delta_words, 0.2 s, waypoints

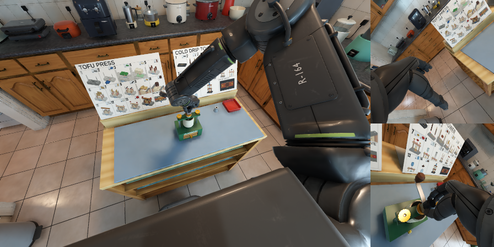R 17 463 417, 0 100 0, 56 0 83, 20, tips 12 24 104, 20 56 105, 4 55 105, -8 34 50, -18 34 45. L -546 278 45, 0 100 0, 29 0 -96, 81, tips 13 10 103, 18 -89 104, 3 -89 105, -11 -90 102, -24 -88 86. Base. Head -17 54. Camera 1464, 0 81 58, 100 0 0

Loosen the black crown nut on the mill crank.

R away 1 ccw 3 close 15t499522492i499488496m500489495r500501498l500500499 L right 0 B500500500
